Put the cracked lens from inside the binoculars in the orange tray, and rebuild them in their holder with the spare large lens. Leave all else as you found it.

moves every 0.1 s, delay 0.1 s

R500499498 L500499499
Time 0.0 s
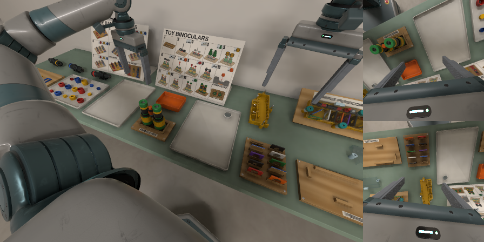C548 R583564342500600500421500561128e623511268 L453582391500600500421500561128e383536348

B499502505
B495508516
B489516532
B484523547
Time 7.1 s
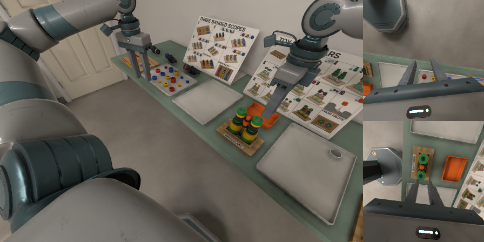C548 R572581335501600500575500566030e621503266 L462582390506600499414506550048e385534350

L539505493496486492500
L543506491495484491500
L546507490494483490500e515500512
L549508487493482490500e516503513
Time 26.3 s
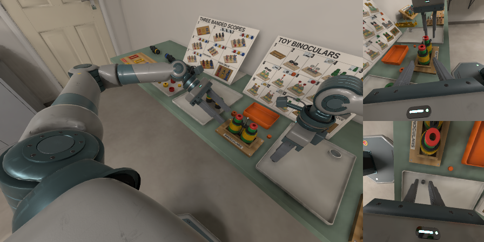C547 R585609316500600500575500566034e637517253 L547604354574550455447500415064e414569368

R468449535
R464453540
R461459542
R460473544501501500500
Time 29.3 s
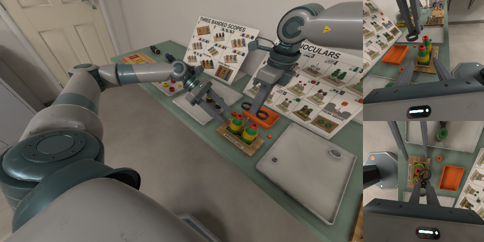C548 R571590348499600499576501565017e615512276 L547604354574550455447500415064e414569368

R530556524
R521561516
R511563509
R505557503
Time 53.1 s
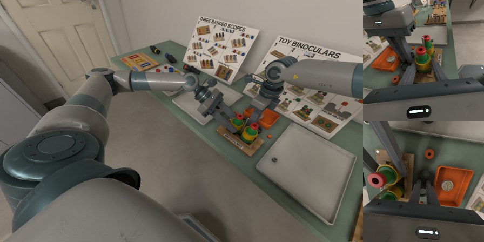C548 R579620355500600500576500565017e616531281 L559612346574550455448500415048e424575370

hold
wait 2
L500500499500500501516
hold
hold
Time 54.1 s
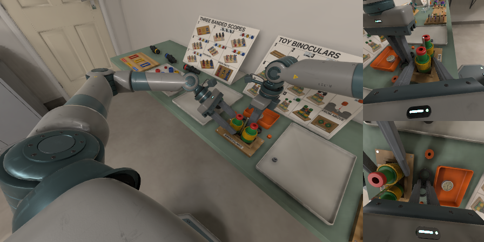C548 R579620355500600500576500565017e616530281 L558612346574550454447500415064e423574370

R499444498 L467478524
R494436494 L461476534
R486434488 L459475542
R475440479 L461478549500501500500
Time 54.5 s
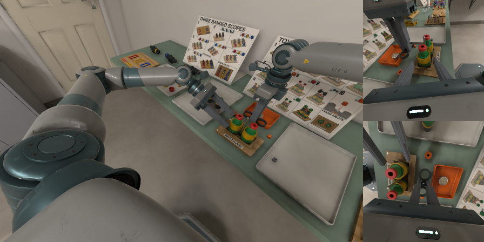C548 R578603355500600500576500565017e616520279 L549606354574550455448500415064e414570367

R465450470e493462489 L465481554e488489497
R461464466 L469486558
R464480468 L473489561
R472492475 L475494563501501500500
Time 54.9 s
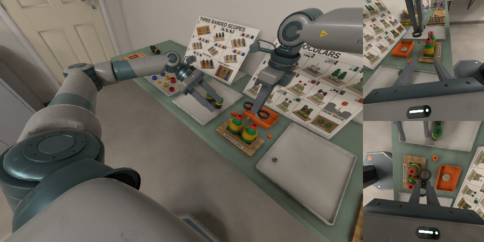C548 R568588346500600501576499565017e614509275 L538600372573550454447500415064e411567367

L478497564
L479503564
L481509563500501500500
L483517554
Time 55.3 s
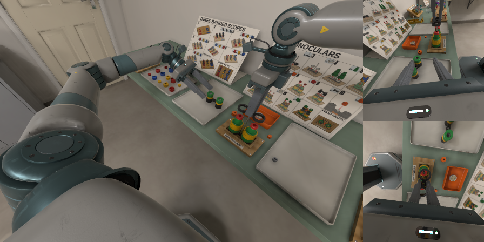C548 R562587342500600500576500565017e614507275 L530600392573550453446500416064e417568369

R500500498 L488524539
L493524523
L496517511
R500499498
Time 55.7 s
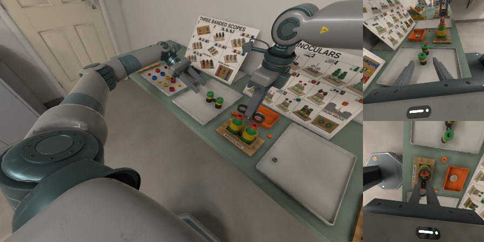C548 R562588341500600500576500565017e614507274 L526606405573549452445500416064e423571371

hold
hold
hold
R500506499
R500514499
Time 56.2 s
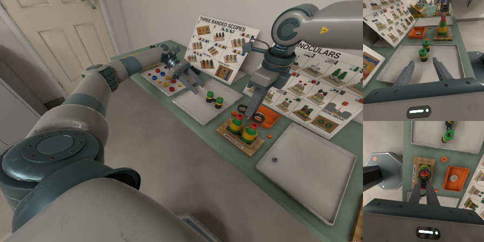C548 R562588341500600500576500565017e614508274 L526608406573550453446500416064e424571371

R500519498
R500520498
R500522498501499500500
R500526499
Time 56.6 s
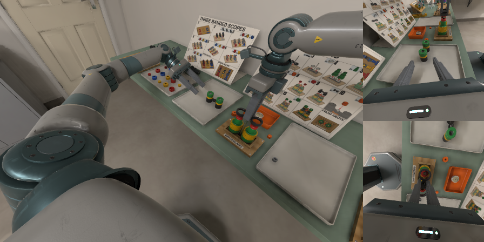C548 R562593341500600500576500565017e614511276 L526608406573550453446500416064e424571371

R500529499
R500528499
R500520499
hold
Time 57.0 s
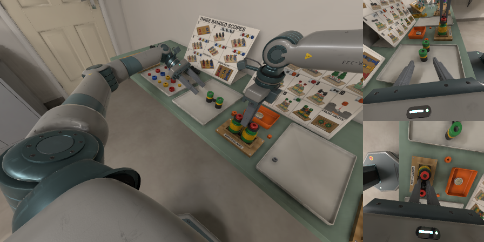C548 R562601341500600500576500566017e615515277 L526608406573550453446500416064e424571371

R500504498
hold
hold
hold
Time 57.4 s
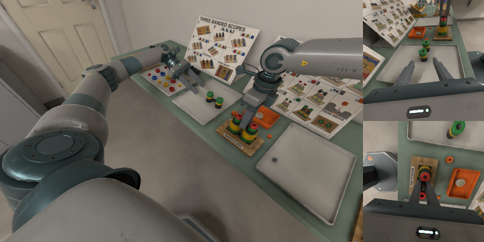C548 R562604341500600501576500565017e616516277 L526608406573550453446500416064e424571371

R500500499500500500517
hold
hold
hold
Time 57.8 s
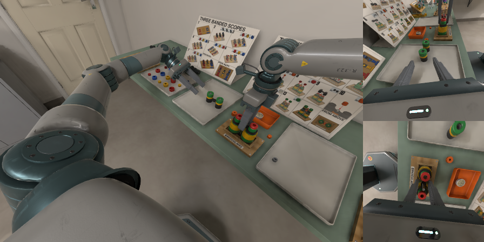C548 R562604341500600501576500565034e616517277 L526608406573550453446500416064e424571371

R500496498
R500483498
R502468497
R509458490
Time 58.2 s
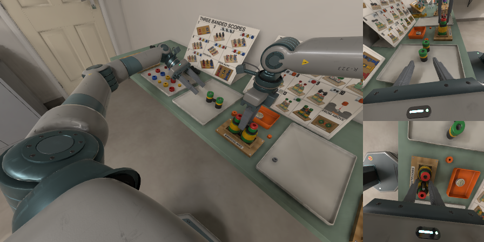C548 R562602341500600500576500565034e615516277 L526608406573550453446500416064e424571371

R518458479e513475477
R530474464
R539493454
R544511447499500500500 L501499498
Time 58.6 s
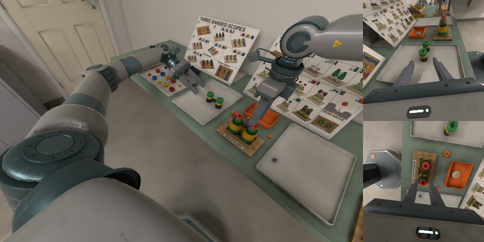C548 R570591333500600501576499565034e623508267 L526608406573550453446500416064e424572371

R545524447
R541536451
R535545457
R525548468e523527481
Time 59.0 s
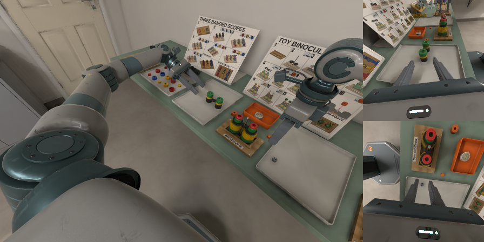C548 R582599320500600501576500566034e633511256 L526608406573550453446500416064e424572371

R516545480e515525491
R508532489e506516499
R503517495e503510501
hold
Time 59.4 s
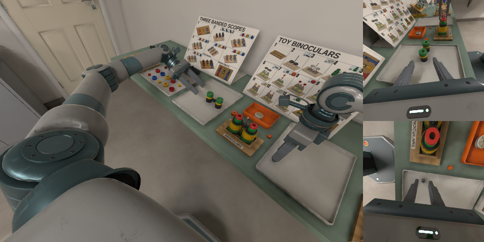C548 R587612313500600500576500565034e639519251 L526608406573550453446500416064e423572371

hold
hold
hold
R500507499
R500515499
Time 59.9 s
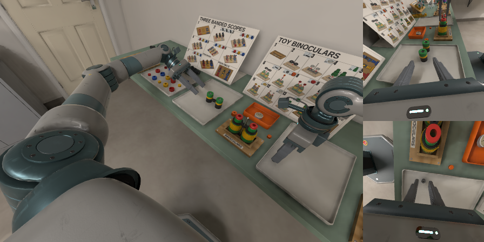C548 R587613313500600500576500565034e639519251 L526608406573550453446500416064e423572371

R500519499
R500517499
R500511499
hold
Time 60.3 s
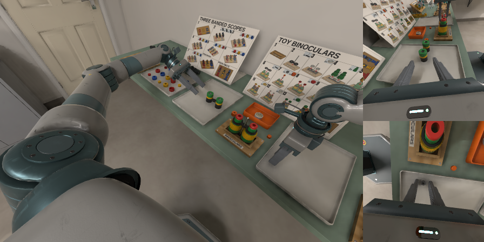C548 R587619313500600500576500566034e640523252 L526608406573550453446500416064e423572371

hold
hold
hold
R500499498500499500466
hold
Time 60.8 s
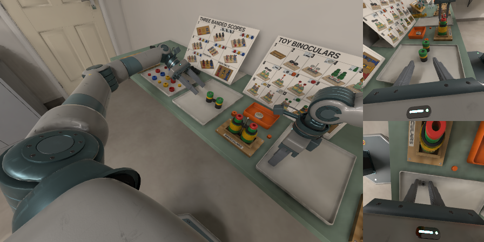C548 R587620313500600500575500566029e640524253 L526608406573550453446500416064e423572371

hold
hold
R500492500
R499480501
R495465506
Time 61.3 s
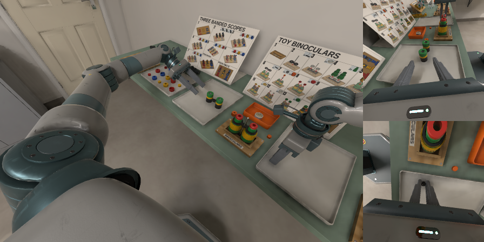C548 R587619313500600500575500566015e640523253 L526608406573550453446500416064e423572371

R489453512e487474506
R481448520e480471514
R474449528
R469453534
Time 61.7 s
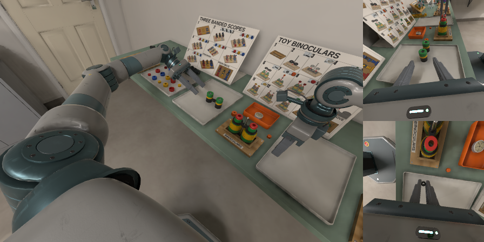C548 R584607316500600500575500566015e637516254 L526608406573550453446500416064e423572371

R465458538
R463463541
R461466543501500500500
R464473540
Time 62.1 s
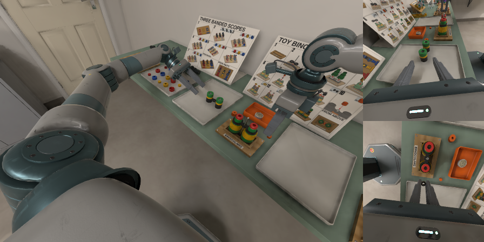C548 R574593328500600499575500566015e627509263 L526608406573550453446500416064e424571371

R469482534
R478491524e474498522
R487496513
R494498505
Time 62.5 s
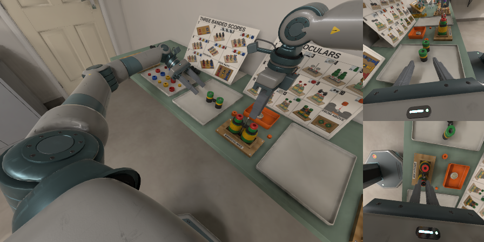C548 R564587340500600499575500566015e616507273 L526608406573550453446500416064e424571371

hold
hold
hold
R500507499
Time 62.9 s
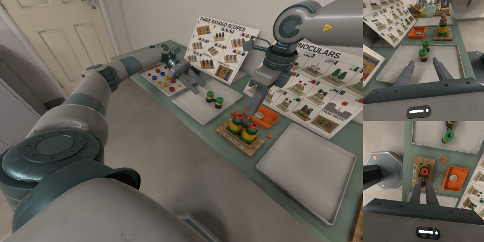C548 R562586341500600500575500566015e614507274 L526608406573550453446500416064e424571371

R499515499
R499520499
R500519499
R500520499
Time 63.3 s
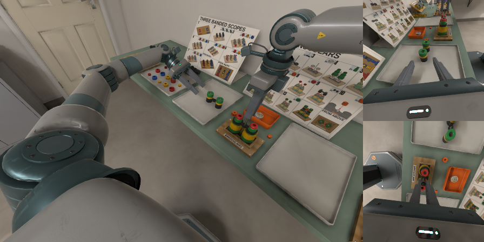C548 R562591341500600500575500566015e614509275 L526608406573550453446500416064e424571371

R500522499
R500526499
R500526499
R500519499
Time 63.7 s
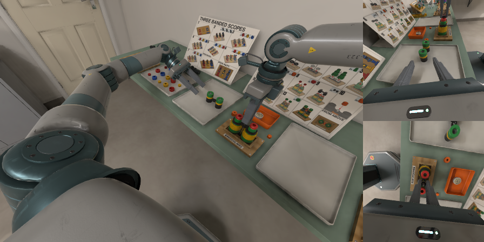C548 R562598341500600500575500566015e615512276 L526608406573550453446500416064e424571371

hold
hold
hold
hold
R500500498500500500523
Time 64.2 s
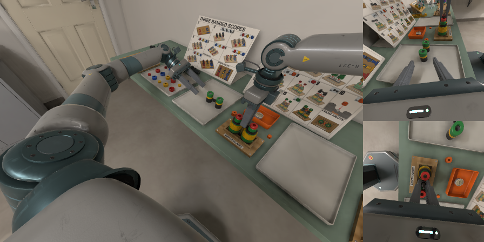C548 R562602342500600500575500566015e615515277 L526608406573550453446500416064e424571371

hold
hold
hold
R501490499
R500476499
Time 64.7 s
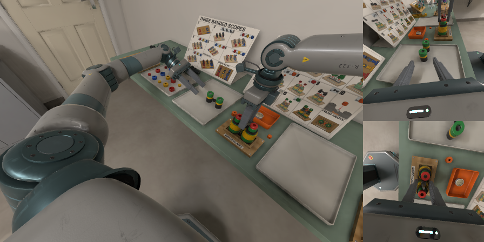C548 R562602341500600500575500566038e615515277 L526608406573550453446500416064e424571371

R501460504
R501451513
R502460527
R503483544
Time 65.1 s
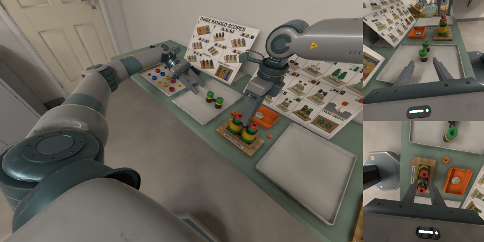C548 R563593343500600500575500566038e614511276 L526608406573550453446500416064e424571371

R504510555
R504529559
R504543555e463541537
R504553548e465545533
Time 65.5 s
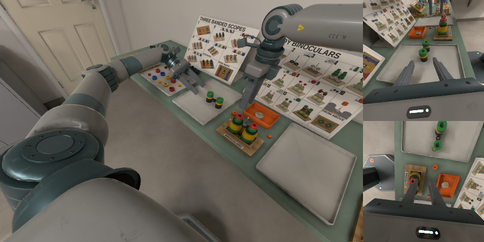C548 R563593360499600499575501566038e602519287 L526608406573550453446500416064e424571371

R504556537
R503553524
R502541513
R501526505
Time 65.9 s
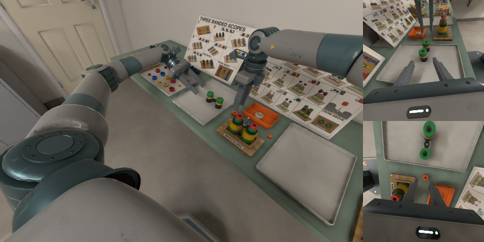C548 R564609372500600499575501566038e595531294 L526608405573550453446500416064e424571370

hold
hold
hold
hold
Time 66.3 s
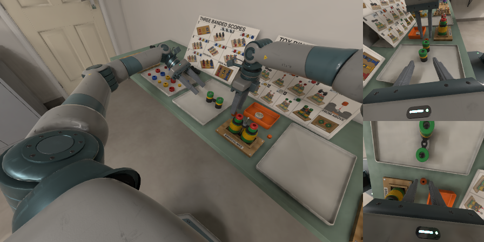C548 R564614373500600500575500566038e595533294 L526608406573550453446500416064e423571370

hold
R501506499 L510505492e505501501
R500513498 L520512486
R500517498 L530519480
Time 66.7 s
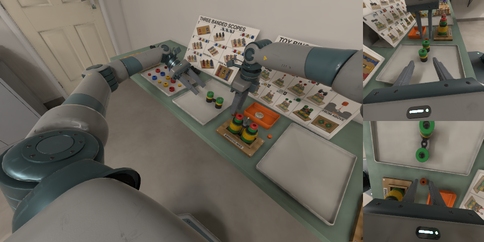C548 R565616373500600500575500566038e595534294 L528609404573550453446500416064e424572371

R500516498 L533521478
R500510499 L528518480
L520513484
R500501499 L512507490
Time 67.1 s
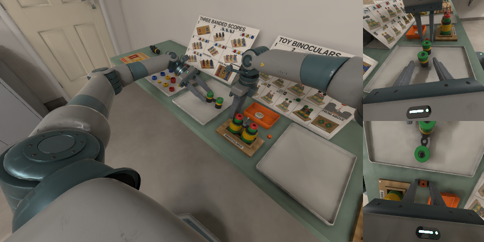C548 R564620373500600500575500566038e595536295 L537616398573550453446500416064e427575371

hold
hold
hold
hold
hold
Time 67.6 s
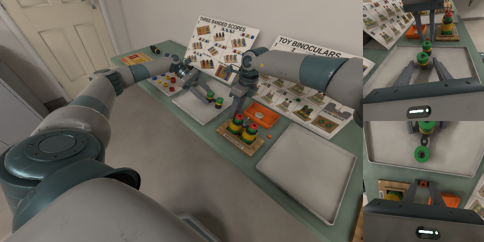C548 R565620373500600500575500566038e595536295 L539617397573550453446500416064e428576371

hold
hold
R500498497
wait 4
R500499499500500500462 L500499499500500500460
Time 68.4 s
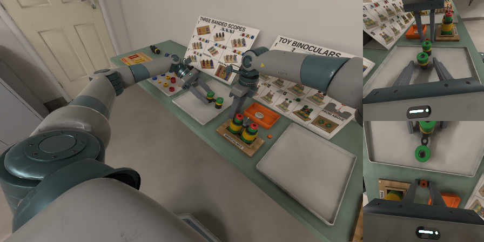C548 R565620373500600500575500566038e595536294 L539617397573550453446500416064e428576371

L500499499500500500460
L500499499500500500460
L500499498501500500467
hold
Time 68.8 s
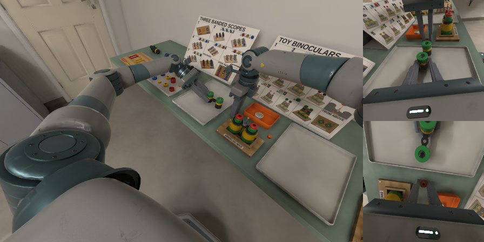C548 R565620373500600500575500566024e595536295 L539617397573550453446500416033e428576371

hold
R500491498 L500491497
R500475497 L500478493
R500456492 L500465482500500500500
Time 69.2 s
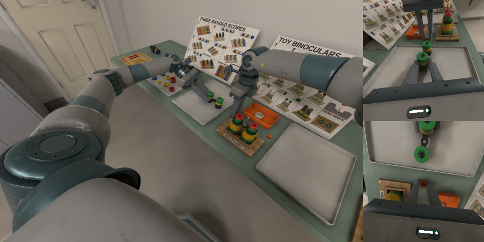C548 R564619373500600500575500566024e595536294 L539616397573550453446500416033e427576370

R499440484 L500458466
R499434472 L500459450e471482494
R498437460 L499466439
R496445447 L499475437
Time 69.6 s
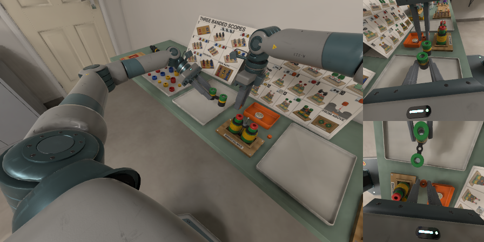C548 R564599366500600501575499566024e601522289 L539603385573551454446501416033e418569369

R496454438e532458464 L499484443
R496464436 L500491457
R496474441 L500495474
R497484454
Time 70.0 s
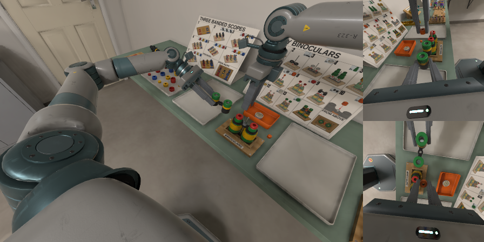C548 R563587348501600501575499566024e611509278 L539599370573550454446500416033e412567367

R498492471
hold
hold
hold
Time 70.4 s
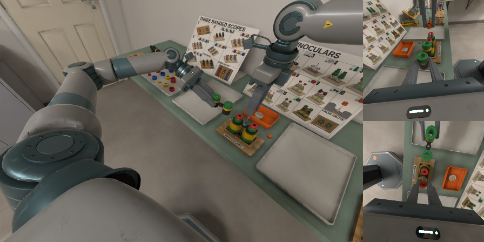C548 R562585341500600500575500566024e613506274 L539599369573550453446500416033e411567367

hold
R501507499
R501514499
R501519499 L500499499
R500519499
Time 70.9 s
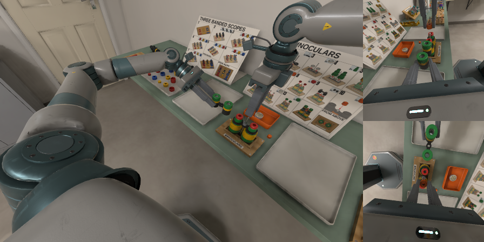C548 R563587341500600500575500566024e614508275 L539599369573550453446500416033e411567367

R500519499
R500519498
R500521498
R500523499
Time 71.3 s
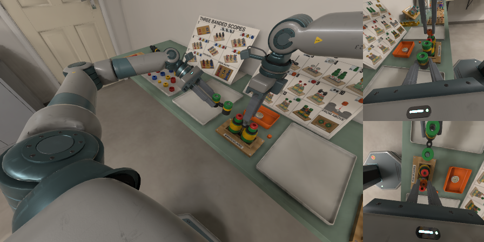C548 R563594341500600500575500566024e615512276 L539599369573550453446500416033e411567367

R500517499
hold
R500503499501500500500
hold
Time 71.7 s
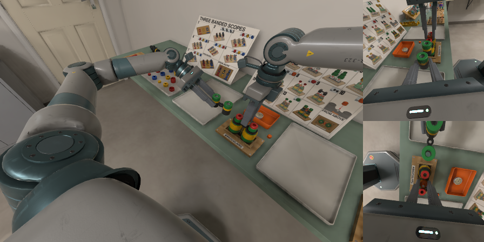C548 R562599341500600500575500566024e615514276 L539599369573550453446500416033e411567367

hold
hold
R500500498500500500514
hold
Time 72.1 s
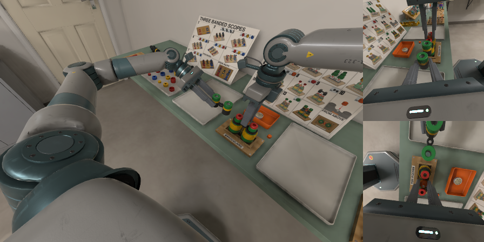C548 R563599341500600500575500566024e615514276 L539599369573550453446500416033e411567367

hold
hold
R500490499 L501490497
R500476499 L503475495500499500500
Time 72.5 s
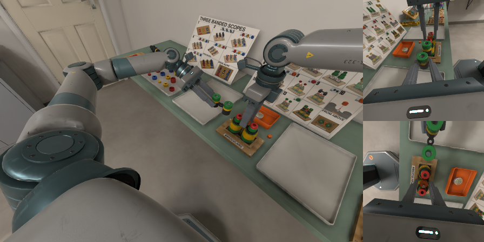C548 R562599341500600500575500566038e615514276 L539599369573550453446500416033e411567367

R507464499e499482492 L511461487
R520460497 L522454474
R537470496 L534459460
R553488495 L543471449500499500500
